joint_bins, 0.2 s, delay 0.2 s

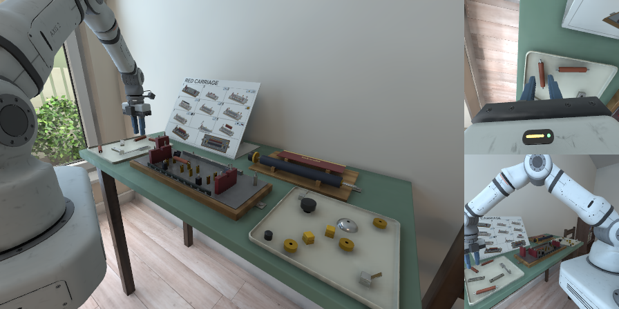R joints -60 50 78 0 52 27, 379 558 42, -1 0 -100, 54 -84 0, 25. Torso joints 467. Base. Camera 179 -402 307, 55 75 -37, 81 -58 4

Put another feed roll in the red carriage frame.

128 131 129 128 124 128 57 128 128 128 128
